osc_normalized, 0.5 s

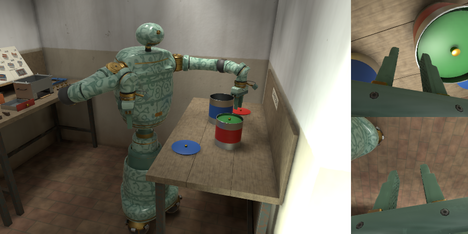R 384 -375 1066, 1 0 -100, 77 -64 0, 33. L 548 267 1030, 0 0 -100, -1 -100 0, 33. Base. Camera 1238 -951 1537, -65 65 -39, 71 71 1

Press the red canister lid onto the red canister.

[0.000, 0.000, 0.000, 0.000, 0.000, 0.000, 0.41, -0.149, 0.680, -0.143, 0.000, 0.000, 0.000, 0.40, 0.000, 0.000, 0.000]
